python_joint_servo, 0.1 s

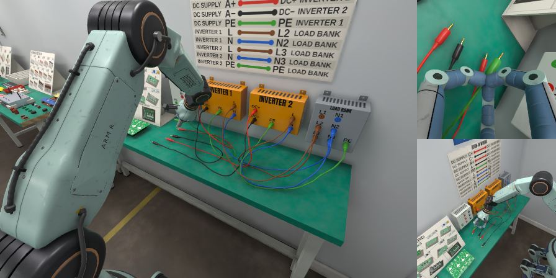R joints -13 34 89 -125 -40 135, 562 275 73, 18 61 -77, 93 15 34, 0, tips 0 -9 133, 5 3 131, -7 7 133. Torso joints 189. Camera -2 -275 519, 66 47 -58, 55 -84 -6
arm.servo_j([-0.221, 0.590, 1.553, -2.176, -0.695, 2.354])
arm.gripper.move(0.000)
arm.move_thumb(0.000, -0.009, 0.133)
arm.move_index(0.005, 0.003, 0.131)
arm.move_middle(-0.007, 0.007, 0.133)
torso.move(0.189)

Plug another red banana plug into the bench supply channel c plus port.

arm.servo_j([-0.208, 0.490, 1.640, -2.000, -0.698, 2.247])
arm.move_thumb(0.000, 0.001, 0.126)
arm.move_index(-0.005, -0.003, 0.123)
arm.move_middle(0.006, -0.003, 0.122)
